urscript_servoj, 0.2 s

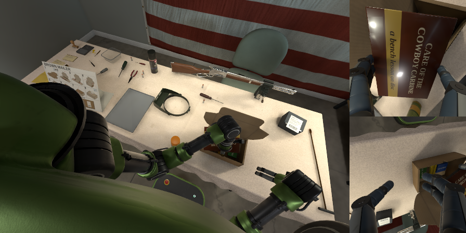R joints 29 -20 138 -15 -93 -115, 346 -343 914, 29 25 -92, 0 96 27, 60, tips 0 -39 145, 12 38 147, -12 38 146. L joints -43 11 105 19 -113 67, 440 -105 906, 47 -3 -88, -84 -34 -44, 126, tips 0 72 145, 12 -75 146, -12 -75 146. Torso joints 638. Base. Head 24 60. Camera 93 26 1627, 46 20 -87, 41 -91 0
servoj([0.5052, -0.3516, 2.4006, -0.2663, -1.6148, -2.0068]) # right
rq_move(134) # right
set_thumb([0.000, -0.039, 0.145]) # right
set_index([0.012, 0.038, 0.147]) # right
set_middle([-0.012, 0.038, 0.146]) # right
servoj([-0.7557, 0.1840, 1.8407, 0.3239, -1.9679, 1.1615]) # left
rq_move(0) # left
set_thumb([0.000, 0.072, 0.145]) # left
set_index([0.012, -0.075, 0.146]) # left
set_middle([-0.012, -0.075, 0.146]) # left
set_torso([0.638])
set_base([0.000, 0.000, 0.0000])
set_head([0.4199, 1.0477])

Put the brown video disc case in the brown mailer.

servoj([0.5064, -0.3528, 2.4016, -0.2648, -1.6142, -2.0075]) # right
set_index([0.012, 0.039, 0.146]) # right
servoj([-0.8021, 0.2677, 1.6797, 0.2682, -1.9720, 0.9974]) # left
rq_move(23) # left
set_thumb([0.000, 0.037, 0.149]) # left
set_index([0.012, -0.045, 0.153]) # left
set_middle([-0.012, -0.047, 0.153]) # left
set_head([0.4174, 1.0477])
